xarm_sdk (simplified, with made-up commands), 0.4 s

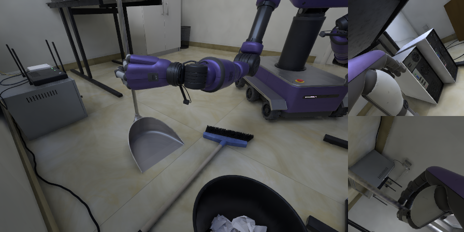R 424 -1102 422, -87 -49 0, 49 -87 0, 12, tips 27 61 217, 42 99 219, 12 99 219, -17 76 98, -39 74 89. L 563 -39 384, 42 0 -91, -91 0 -42, 168, tips 26 18 216, 37 -182 218, 7 -183 219, -22 -184 213, -49 -181 180. Camera 1179 -926 656, -83 3 -55, 5 100 -2
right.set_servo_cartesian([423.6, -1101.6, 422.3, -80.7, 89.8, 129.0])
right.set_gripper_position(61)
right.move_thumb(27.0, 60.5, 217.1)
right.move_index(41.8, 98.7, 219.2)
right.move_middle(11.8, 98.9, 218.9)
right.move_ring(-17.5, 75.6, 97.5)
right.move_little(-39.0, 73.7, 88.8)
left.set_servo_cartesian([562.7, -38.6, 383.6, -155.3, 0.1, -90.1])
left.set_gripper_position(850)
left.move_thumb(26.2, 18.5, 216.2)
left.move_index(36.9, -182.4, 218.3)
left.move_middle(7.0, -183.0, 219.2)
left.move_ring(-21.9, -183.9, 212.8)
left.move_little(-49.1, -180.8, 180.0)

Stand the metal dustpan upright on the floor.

right.set_servo_cartesian([419.3, -1105.1, 416.5, -100.8, 89.4, 108.9])
right.set_gripper_position(0)
right.move_thumb(30.0, 93.3, 205.6)
right.move_index(38.0, 80.7, 212.2)
right.move_middle(10.1, 82.5, 210.9)
right.move_ring(-17.7, 76.0, 97.1)
right.move_little(-38.3, 73.6, 88.8)
left.set_servo_cartesian([562.8, -38.6, 383.8, -155.3, 0.1, -90.1])
left.move_index(36.9, -182.3, 218.3)
left.move_middle(7.0, -182.9, 219.3)
